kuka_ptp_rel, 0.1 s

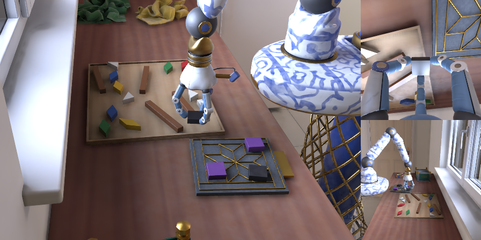R joints -29 34 -12 126 19 22 -46, 408 114 67, 0 0 -100, 68 73 0, 45, tips 0 -31 146, 27 15 146, -26 15 146. Torso joints 566. Base. Camera 640 1050 667, -17 -82 -54, -98 18 3

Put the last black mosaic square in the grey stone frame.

PTP_REL {A1 -3.23, A2 0.78, A3 0.18, A4 -0.91, A5 -0.35, A6 0.17, A7 2.34}
GRIP(30.4)
